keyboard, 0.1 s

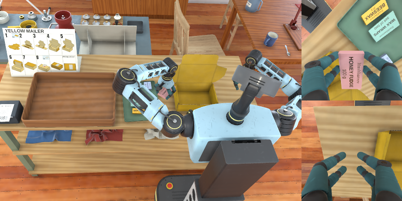R 598 1107 981, 3 100 1, -100 3 -7, 24, tips 19 -20 131, 19 20 131, -19 20 131, -19 -20 131. L 154 1151 938, -1 100 1, -81 -1 59, 48, tips 19 31 130, 19 -33 131, -19 -33 131, -19 32 131. Base. Camera 1275, 5 79 61, 100 -7 0

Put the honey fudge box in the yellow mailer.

L> d28 e5 x15
